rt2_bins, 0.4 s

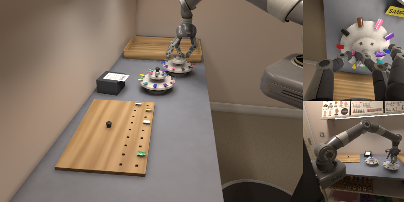R 749 -185 124, -3 -3 -100, 70 72 -4, 5, tips 0 -15 176, 30 100 174, 0 13 178, -30 102 173. Base. Camera -113 880 580, 63 -59 -50, -67 -74 2

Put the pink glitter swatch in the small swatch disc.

0 131 125 128 128 128 160 255 128 128 128 128 128 128 128 128 128 128 128 128 128 128 128
